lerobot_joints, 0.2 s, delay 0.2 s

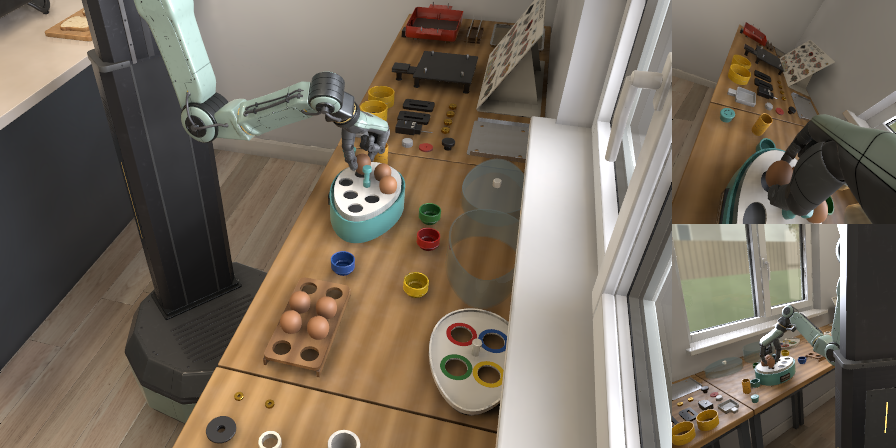R joints -32 6 113 34 -99 -54, 380 330 119, 0 0 -100, -13 99 0, 21, tips 20 29 149, 20 83 150, 8 54 76, -13 52 67. Torso joints 728. Base. Camera 1420 -423 957, -65 42 -63, 55 83 -1
{"j1.pos": -32.1, "j2.pos": 5.6, "j3.pos": 112.6, "j4.pos": 33.7, "j5.pos": -98.9, "j6.pos": -54.3, "grip.pos": 18, "thumb_x.pos": 19.6, "thumb_y.pos": 28.7, "thumb_z.pos": 148.9, "index_x.pos": 19.8, "index_y.pos": 83.5, "index_z.pos": 149.7, "middle_x.pos": 8.4, "middle_y.pos": 53.7, "middle_z.pos": 76.0, "ring_x.pos": -13.4, "ring_y.pos": 52.1, "ring_z.pos": 67.4, "t1.pos": 727.7, "forward.pos": 0.0, "left.pos": 0.0, "turn_left.pos": 0.0}

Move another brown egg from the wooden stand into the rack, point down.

{"j1.pos": -32.1, "j2.pos": 4.6, "j3.pos": 110.2, "j4.pos": 33.6, "j5.pos": -96.2, "j6.pos": -56.1, "grip.pos": 5, "thumb_x.pos": 20.4, "thumb_y.pos": 39.1, "thumb_z.pos": 147.0, "index_x.pos": 21.0, "index_y.pos": 73.5, "index_z.pos": 147.7, "middle_x.pos": 8.4, "middle_y.pos": 53.7, "middle_z.pos": 75.9, "ring_x.pos": -13.4, "ring_y.pos": 52.2, "ring_z.pos": 67.4, "t1.pos": 727.8, "forward.pos": 0.2, "left.pos": 0.0, "turn_left.pos": 0.0}
